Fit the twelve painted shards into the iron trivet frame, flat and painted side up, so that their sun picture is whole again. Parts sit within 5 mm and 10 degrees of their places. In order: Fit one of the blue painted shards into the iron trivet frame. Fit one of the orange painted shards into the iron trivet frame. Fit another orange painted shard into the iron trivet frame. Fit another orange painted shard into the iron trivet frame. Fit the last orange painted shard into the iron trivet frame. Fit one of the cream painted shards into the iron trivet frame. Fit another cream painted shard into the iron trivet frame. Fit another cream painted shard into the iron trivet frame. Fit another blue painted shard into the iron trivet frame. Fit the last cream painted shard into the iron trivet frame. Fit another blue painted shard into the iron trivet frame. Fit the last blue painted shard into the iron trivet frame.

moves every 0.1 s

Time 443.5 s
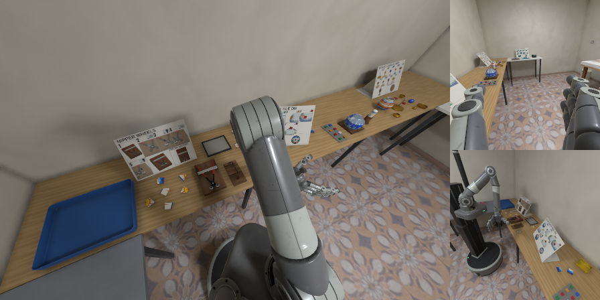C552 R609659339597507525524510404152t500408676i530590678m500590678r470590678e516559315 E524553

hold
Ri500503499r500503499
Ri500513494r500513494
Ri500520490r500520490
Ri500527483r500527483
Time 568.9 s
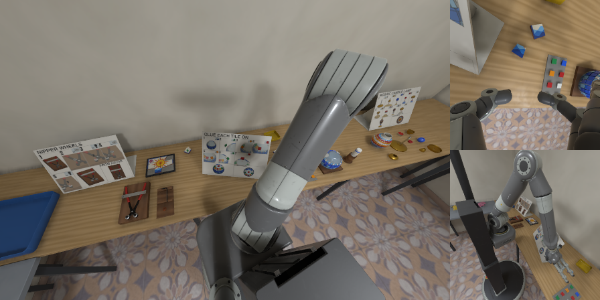C552 R594694375519595525591473533045t500464658i530624657m500533660r470625657e554540322 E475553

hold
hold
hold
R505502505500498499500t500499500m500501500 B500500500
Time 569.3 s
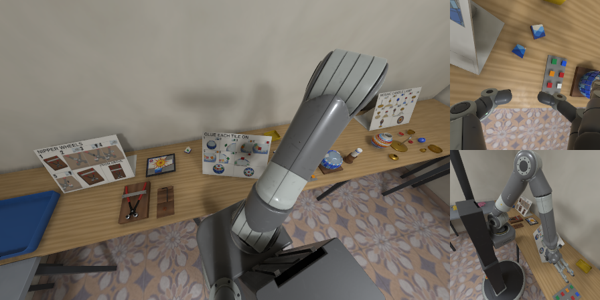C552 R594694375519595525591473533045t500464658i530624657m500533660r470625657e554540322 E475553

R511505512500496499500
R516508523500493498500
R518511533499490497500
R516515545499487496500
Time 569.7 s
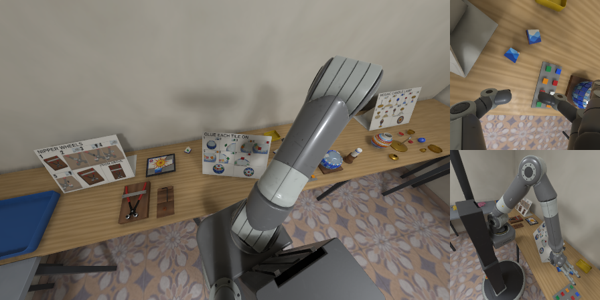C552 R600698385519595526586471543047t500464658i530624657m500534660r470625657e559546328 E475553

R513518553500485495500
R506521555501486496500
R497522554501488497500
R489523545502491498500
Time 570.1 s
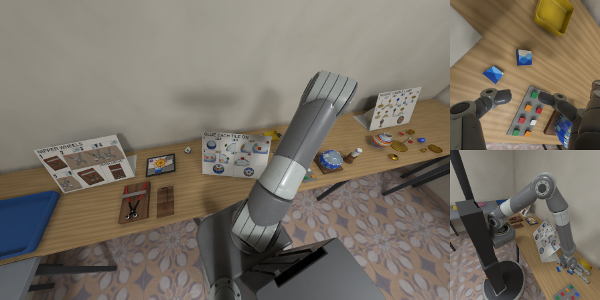C552 R603707409518594530573467560047t500464658i530624657m500534660r470625657e563559342 E475553

R483522535502494499500
R485518521502497499500
R490514510
R495508503
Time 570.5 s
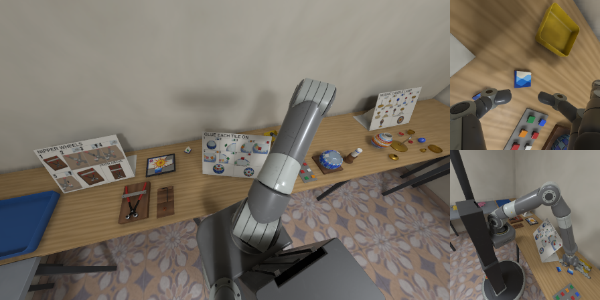C552 R597716419517593532569465563047t500464658i530624657m500534660r470625657e561568350 E475553

hold
hold
hold
hold
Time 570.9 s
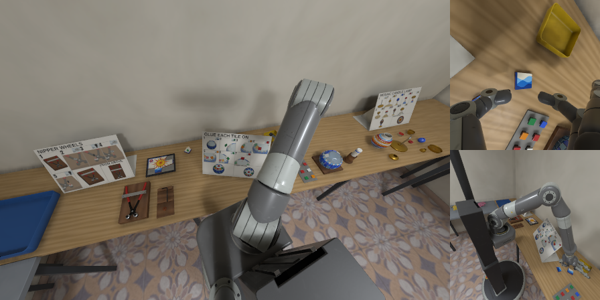C552 R597716420517593533569465563047t500464658i530624657m500534660r470625657e561568351 E475553

R501502502498500501500
R501504503495500503500
R502506505493500504500
R503508506491500505500
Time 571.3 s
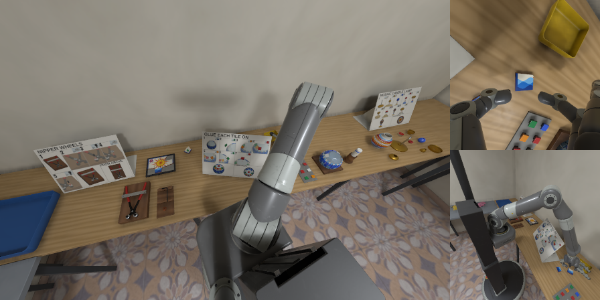C552 R597718421513596525571473566047t500464658i530624657m500534660r470625657e563571352 E475553

R503512507488500506500
R504515508486500507500
R503515507487500507500
R502514505490500505500
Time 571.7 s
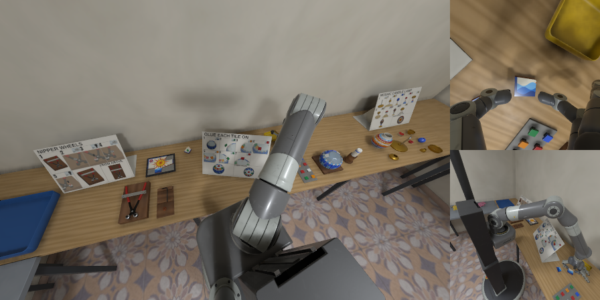C552 R598725424503600506572494569047t500464658i530624657m500534660r470625657e566583357 E475553

R501513503494500504500
R501512502496500502500
R501510501
R500507501
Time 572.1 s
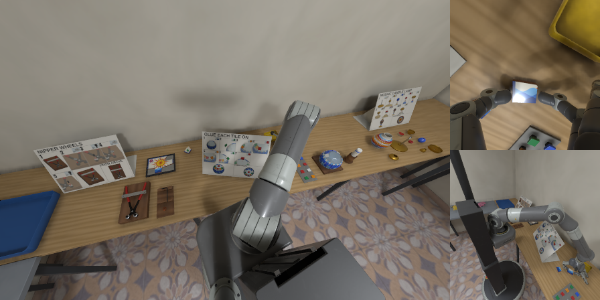C552 R598730424500600500572500569047t500464658i530624657m500534660r470625657e567592360 E475553

R500503500500500500500
hold
hold
R500500500
Rt500503500m500495500
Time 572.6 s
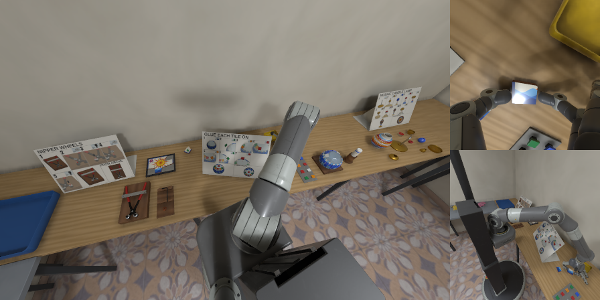C552 R599730425500600500572500569047t500464658i530624657m500534660r470625657e568593360 E475553

Rt500504500
Rm500495500
Rt500505500m500495500
Rt500501499m500499499
Rt500504498i500498502m500494497r500497502
R500499500i500495504r500495505
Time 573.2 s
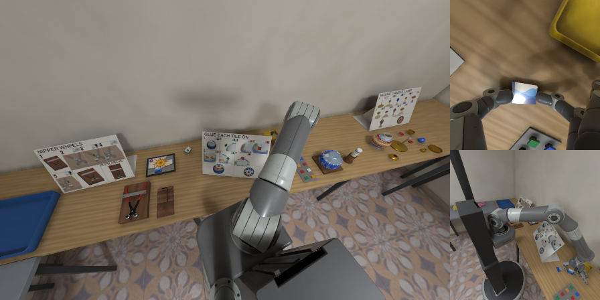C552 R599730425500600500572500569039t500467658i530624657m500529660r470624657e568593360 E475553

R500492500r500493506
R500483499t500505498i500496504m500494498r500493505
R500470498i500493505m500493498r500495504
R500459496t500506498i500493505m500492497r500494504
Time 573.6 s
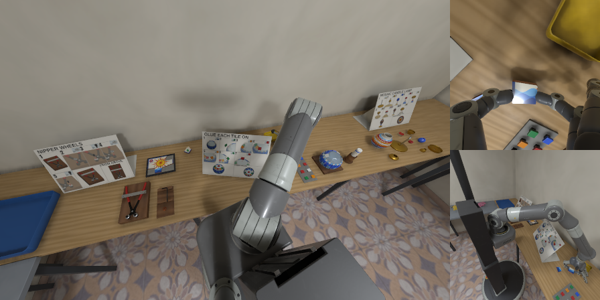C552 R599723424500600500572500569039t500467658i530618663m500529660r470616664e567587358 E475553

R500449492502500499500i500494504m500491497r500494504e497458480
R499444487503500498500t500507497i500494504m500490496r500494504
R498445483505500498500i500494504m500489496r500495503
R494450480506500497500t500508497i500494504m500488496r500495503
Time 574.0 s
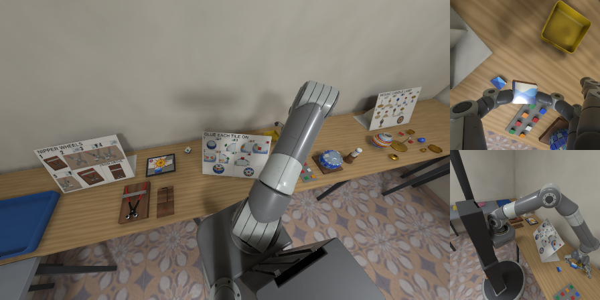C552 R598699419503600506572493569039t500467658i530610668m500529660r470609668e564566348 E475553

R491456477506501496500i500495503m500488495r500495503
R488461475507501496500t500509497i500495503m500487495r500495503
R484466473508501496500t500509496i500495503m500486494r500495503
R479470471508501497500
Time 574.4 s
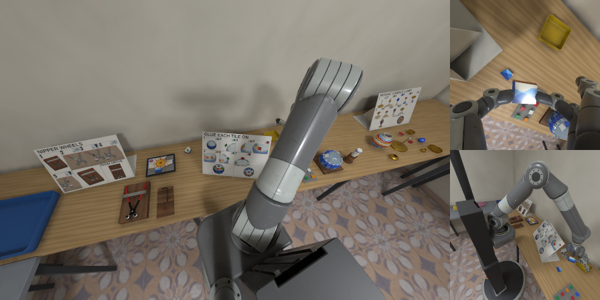C552 R593682408510598518572480566038t500467658i530604672m500529660r470603672e554546331 E475553

R472473468507502498500t500510496i500495502m500484494r500496502
R465475467506502499500t500511496i500496502m500484493r500495502
R458478467505503501500t500511495i500495502r500495502
R454481467503503503500
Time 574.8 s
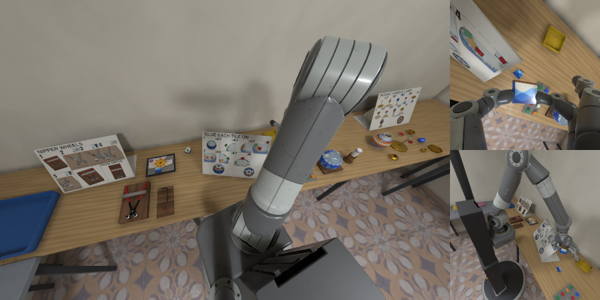C552 R578670394513595529574472561038t500467659i530598674m500529661r470598674e542532313 E475553

R450485470502503505500i500497502m500483492r500497502
R448488473501503507500
R446491475499503508500
R445493478499503508500
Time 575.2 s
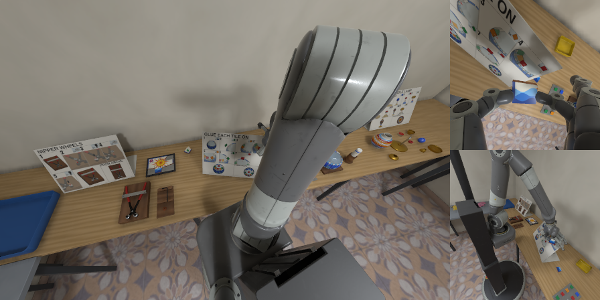C552 R555664381507595531579476556038t500467659i530596676m500529660r470595676e530526296 E475553

R446495481498503509500
R447497484496503509500
R449498488495502509500
R449498490494502509500
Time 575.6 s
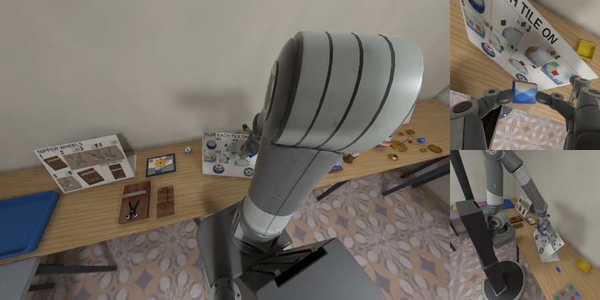C552 R532663373497596527584488553038t500467659i530595676m500529660r470595676e523524287 E475553

R448499490493502509500
R445500491493503508500
R443500493495503508500
R441501493496502508500
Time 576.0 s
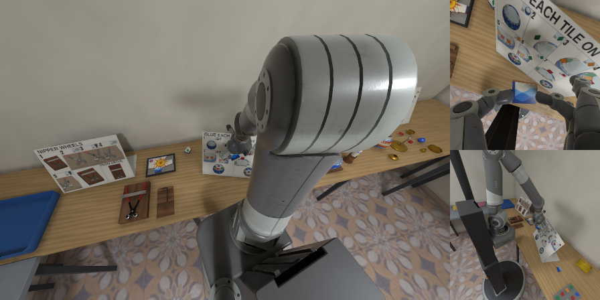C552 R508663368487597519587502549038t500467659i530595676m500529660r470595676e521524286 E475553

R440502494498503508500
R440503496500503509500
R441504497500503509500
R441505498499503509500
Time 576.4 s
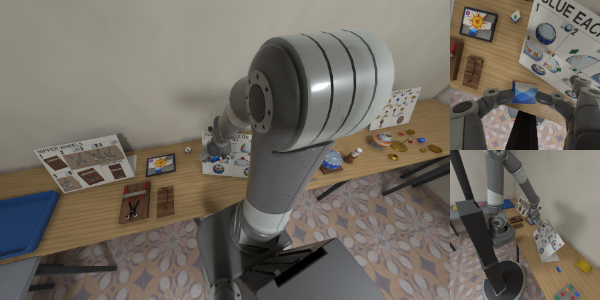C552 R482664365478596518589512545038t500467659i530595676m500529660r470595676e520525290 E475553

R440506500497502508500
R440506501496502506500e497507536
R440507503495502505500e493509538
R440508504495503504500e486512539
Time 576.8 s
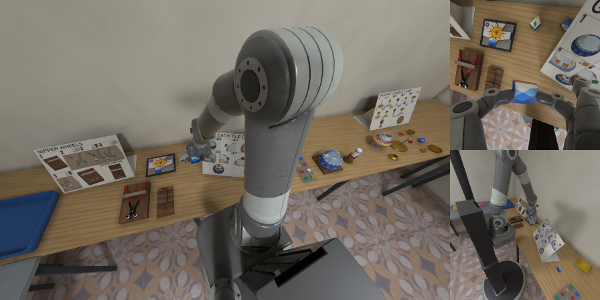C552 R460667364471595515589521541038t500467659i530595676m500529660r470595676e517528304 E475553

R442509504495503502500e479513536
R446510504496502501500
R448511505496502499500
R449511507497502498500
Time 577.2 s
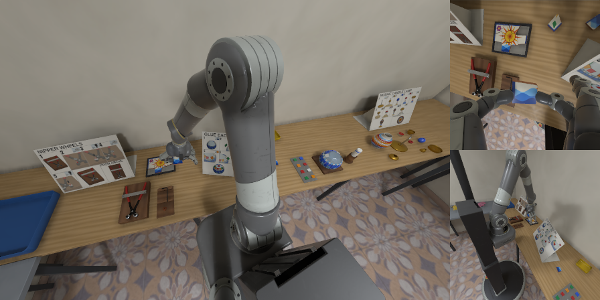C552 R432672366471595508590524535038t500467659i530595676m500529660r470595676e504534318 E475553

R448513508497502497500
R447516508497503495500
R447519509498503494500
R448520510498503494500
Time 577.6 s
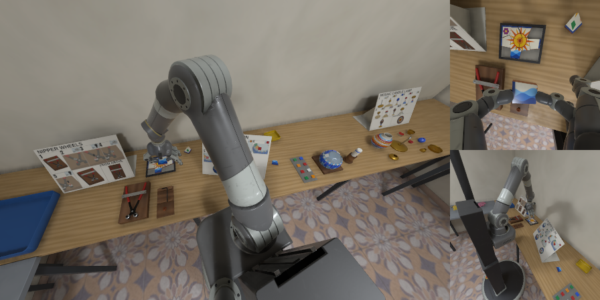C552 R409679369479598504593519530038t500467659i530595676m500529660r470595676e484545326 E475553

R451522511498502493500e454538515
R455525511499502493500
R458529512499502493500
R460532511499501493500
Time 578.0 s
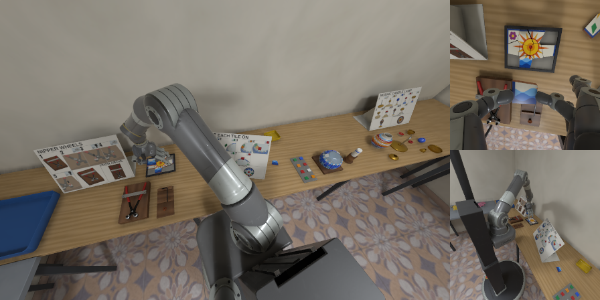C552 R389690374491600501596509526038t500467659i530595676m500529660r470595676e464564331 E475553

R464537511499501494500
R469542511500501495500
R476545509500500497500
R484544507500500499500
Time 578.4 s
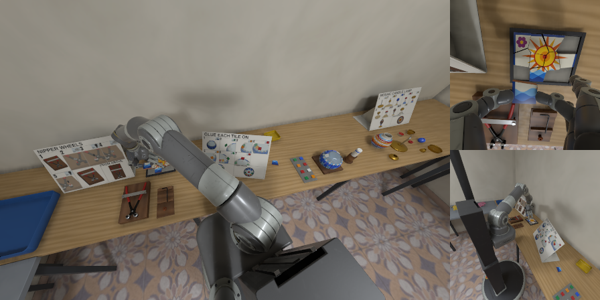C552 R375709378500600499597500526038t500467659i530595676m500529660r470595676e448591334 E475553

R491539505
R496528503501500501500
R499517501
R500507501
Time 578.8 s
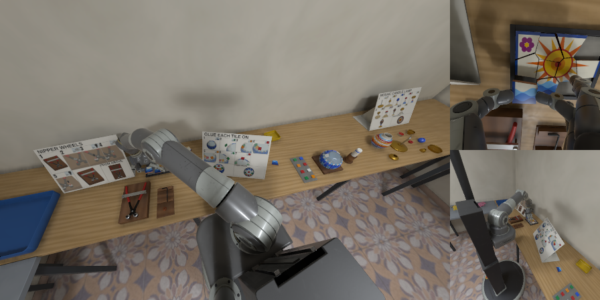C552 R372722380501600499597499525038t500467659i530595676m500529660r470595676e445604334 E475553

hold
hold
hold
Ri500509495m500483493r500510495
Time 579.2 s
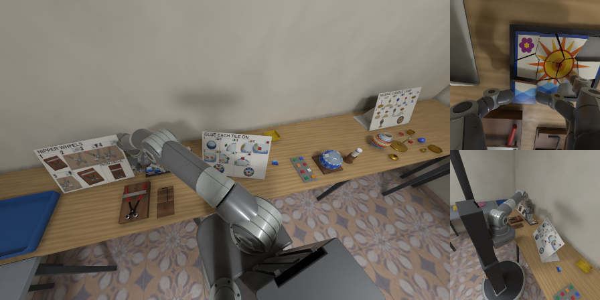C552 R372722380500600500597500525038t500467659i530595676m500529660r470595676e445604335 E475553

hold
Ri500510495r500510495
Ri500509494r500509494
Ri500509494r500509494
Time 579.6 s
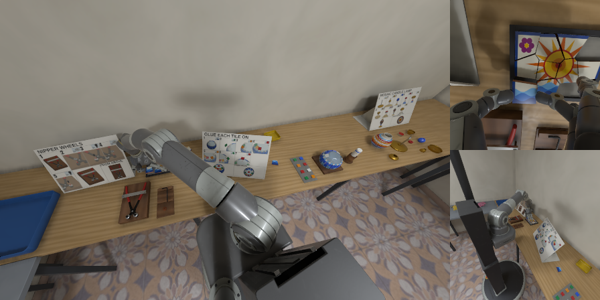C552 R372722380500600500597500525038t500467659i530607670m500529661r470607670e445604335 E475553

Ri500509494r500509494
Ri500509494r500509494
Ri500509493r500509493
hold
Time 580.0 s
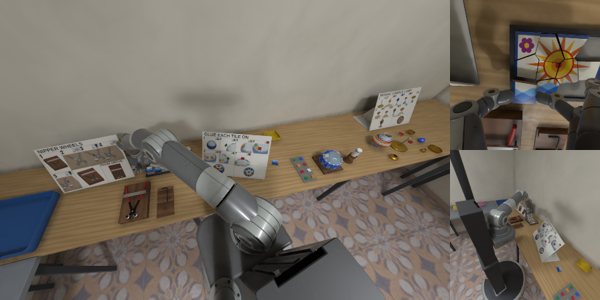C552 R372722380500600500597500525038t500467659i530618663m500529661r470618662e445604335 E475553

hold
R500503499501500499500
R500506499
R499507499501499499500
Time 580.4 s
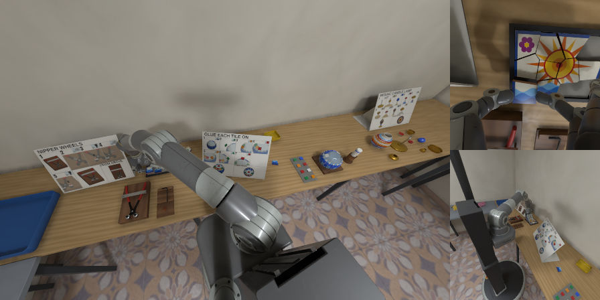C552 R372724380501600501597499525038t500467659i530622659m500529661r470622659e444605334 E475553

R500506501
R501505501
R501504501
hold
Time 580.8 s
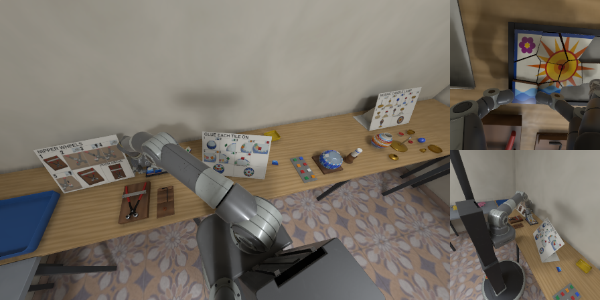C552 R372726380502600501597498526038t500467659i530622659m500529661r470622659e444607334 E475553

R501502501
R501502501
R500502500
hold
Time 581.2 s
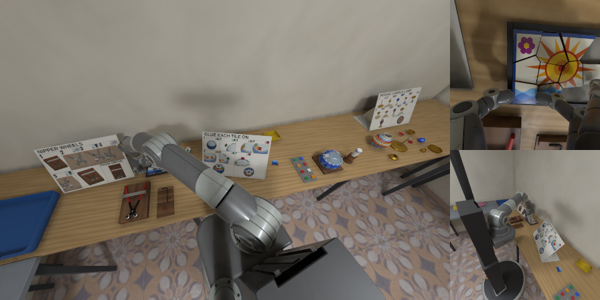C552 R372727380502600501597498526038t500467659i530622659m500529661r470622659e444608334 E475553

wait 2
Rt500506498i500502498m500491497r500502498
Rt500499500i500499500m500499500r500499500
Rt500498500i500500501m500502500r500500501
Rt500497500m500503500
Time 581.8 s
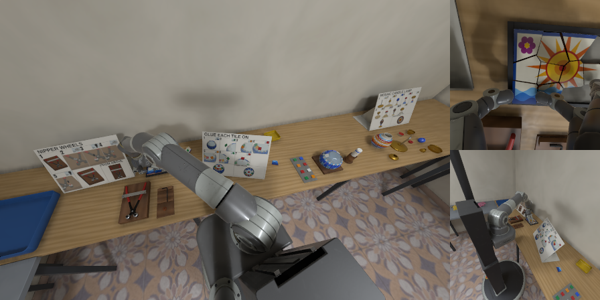C552 R372727380502600501597498526039t500467658i530622659m500529661r470622659e444608334 E475553

Rt500495500m500506500
Rt500497500i500501499r500501499
Ri500502498m500502499r500502498
hold
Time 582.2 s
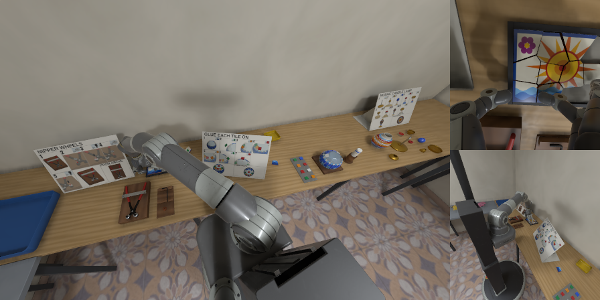C552 R372727380502600501597498526047t500463658i530623658m500534660r470623658e443608334 E475553

hold
Ri500501499r500501499
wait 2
R501493501t500501499
R502486502501501501500
R505481503503501504500e511469504
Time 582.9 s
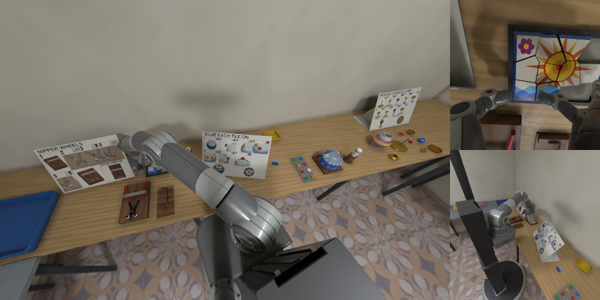C552 R373724381501600502597499525047t500464658i530624657m500534660r470624657e444605334 E475553

R509481504505501508500e515459506
R513483507506503511500e518454502
R516486508508504513500e519456500
R519488510509505513500
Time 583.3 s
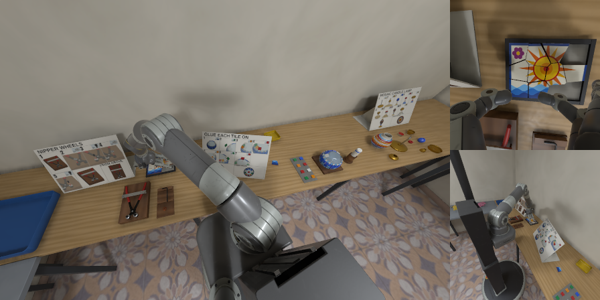C552 R377717384485598512597512522046t500464658i530624657m500534660r470624657e452586335 E475553

R524489513508506513500
R531490519506509511500
R539492526504512508500
R543494530501513505500
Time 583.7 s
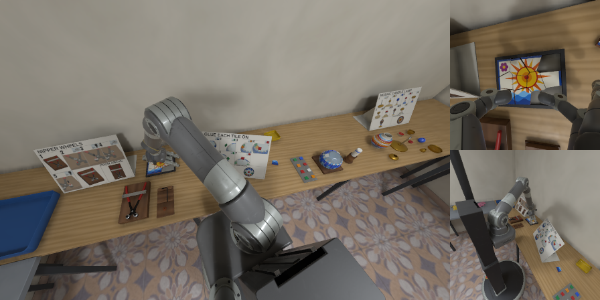C552 R390712392472593524596526511046t500464658i530624657m500534660r470624657e460573336 E475553

R545496532499513502500
R545498532499513501500
R546500531499514501500
R546501531499514501500
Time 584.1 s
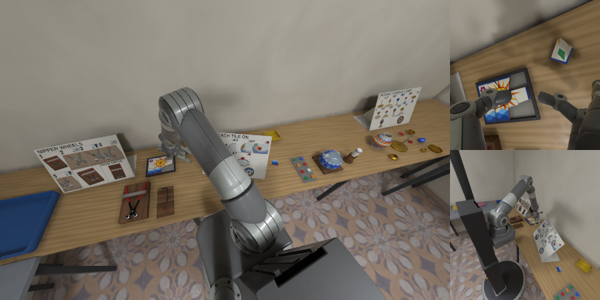C552 R411711407474592529595529490046t500464658i530624657m500534660r470624657e470570342 E475553

R545502531499514500500
R540505528499512501500
R531507522500509501500
R522510515500506500500
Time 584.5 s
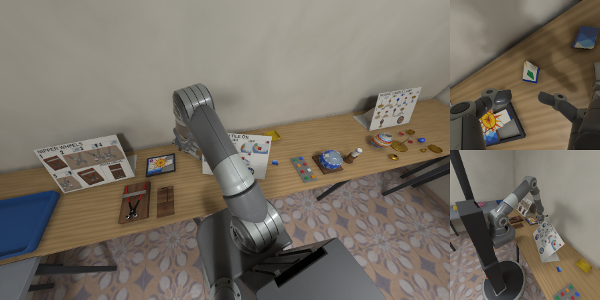C552 R428713419479592532591531473046t500464658i530624657m500534660r470624657e476570348 E475553

R512510508500503500500
R505507503
hold
hold
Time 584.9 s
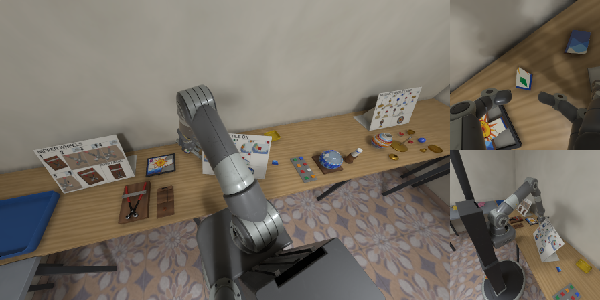C552 R432716421479592532590531470046t500464658i530624657m500534660r470624657e477573350 E475553

hold
hold
R499502502498500499500e504504505
R498504504495500497500e503509508
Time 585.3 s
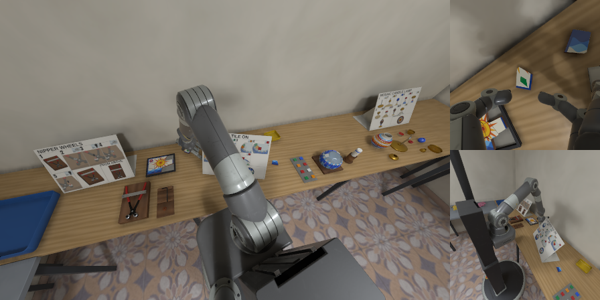C552 R431717422480593531591530470046t500464658i530624657m500534660r470624657e478573351 E475553

R497506506492500495500
R496508507490500494500
R495512508488500493500
R494515509486500492500
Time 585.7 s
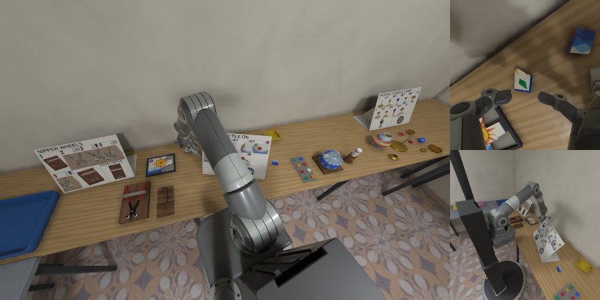C552 R430721424489598517593516466046t500464658i530624657m500534660r470624657e476582355 E475553

R495516508488500493500
R496514506491500494500
R497512503494500496500
R498512502496500498500
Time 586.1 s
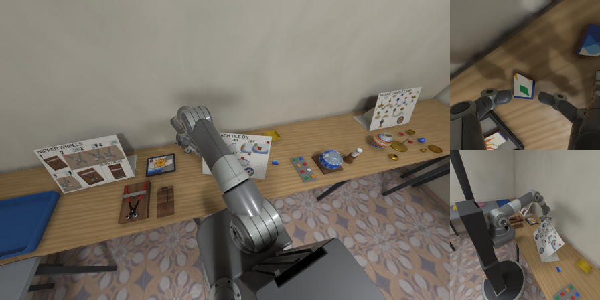C552 R428727427499600502594502465046t500464658i530624657m500534660r470624657e473598359 E475553

R500510501498500499500
R501507501
R500504500500500500500
hold
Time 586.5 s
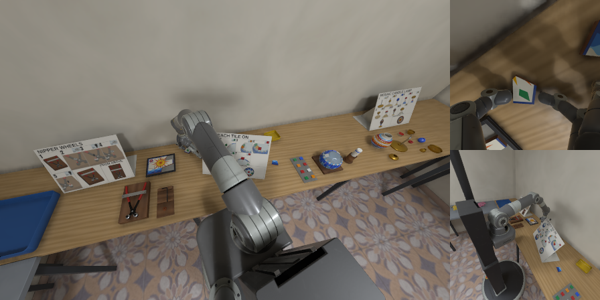C552 R428730427500600500594500465046t500464658i530624657m500534660r470624657e472603360 E475553

R500500501
hold
Rt500503500m500496500
Rm500495500
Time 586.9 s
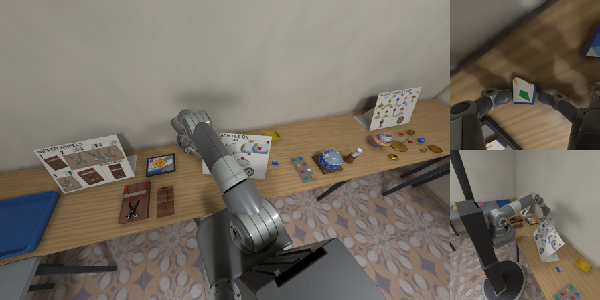C552 R428731427500600500594500465045t500465658i530624657m500533660r470624657e472603360 E475553

Rm500495500
Rt500506500m500495500
Rm500495500
Rm500495500
Rt500501499m500497498r500500501
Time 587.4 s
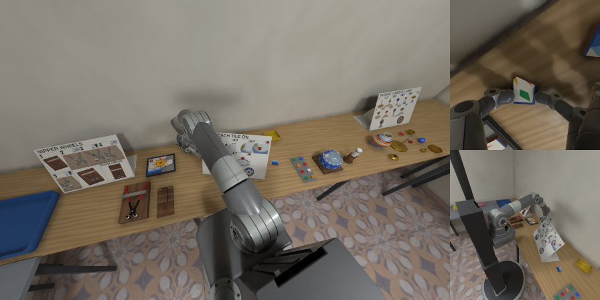C552 R428730427500600500594500465035t500469658i530624657m500528661r470624657e472603360 E475553

Rt500504498i500495505m500491496r500496504
Rt500508496i500493506m500486493r500493506
Rt500509496i500493506m500485493r500493506
R500499499t500510496i500492506m500484493r500492506
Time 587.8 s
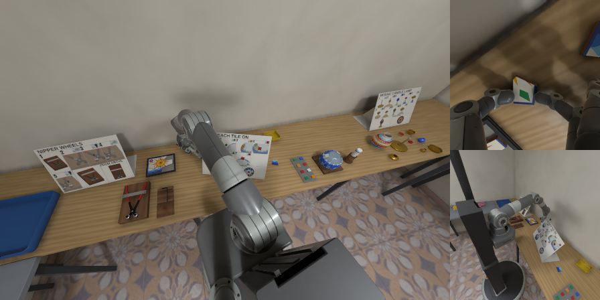C552 R428730427500600500594500465035t500469658i530618662m500527660r470619662e472603360 E475553

R500493499i500492506r500492506
R499484497500499500500i500492506r500492506
R499476492502496501500i500492505r500492505
R498473486504492502500i500492505r500492505
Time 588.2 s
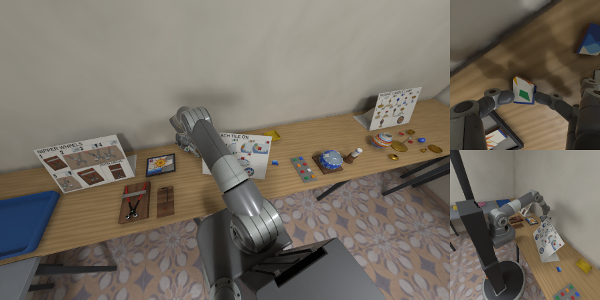C552 R428726426499600501594501466035t500469658i530610668m500527660r470611668e473596358 E475553

R496475480506485503500i500493504r500492505
R494479477507479503500i500493504r500492504
R493485477508476502500e510467489
R492489478508474502500e509474491
